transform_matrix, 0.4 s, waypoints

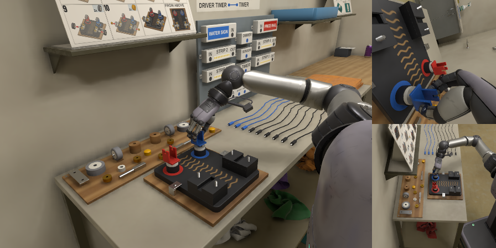R 425 -332 86, 36 -11 -93, 36 93 2, 25, tips 13 21 104, 19 58 105, 4 58 105, -8 36 47. Base. Camera 173 305 426, 38 -83 -40, -92 -40 -5
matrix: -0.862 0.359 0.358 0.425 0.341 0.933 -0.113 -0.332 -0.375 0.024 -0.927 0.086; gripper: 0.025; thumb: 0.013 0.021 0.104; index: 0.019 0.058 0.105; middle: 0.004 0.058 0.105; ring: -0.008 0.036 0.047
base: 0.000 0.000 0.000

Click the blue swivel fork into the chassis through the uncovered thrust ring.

matrix: -0.861 0.359 0.359 0.424 0.342 0.933 -0.112 -0.332 -0.376 0.026 -0.926 0.064; gripper: 0.010; thumb: 0.016 0.055 0.089; index: 0.018 0.041 0.099; middle: 0.004 0.040 0.098
